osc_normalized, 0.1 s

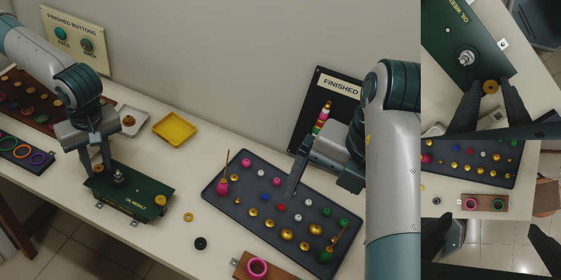R 523 -474 292, 0 0 -100, 0 -100 0, 128. L 477 28 61, 0 0 -100, -93 38 0, 32. Camera 136 -456 822, 57 32 -76, 55 -83 7

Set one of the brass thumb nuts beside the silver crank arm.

[0.000, 0.000, 0.000, 0.000, 0.000, 0.000, -1.00, 0.000, 0.000, 0.000, -0.001, -0.004, -0.343, 0.49]
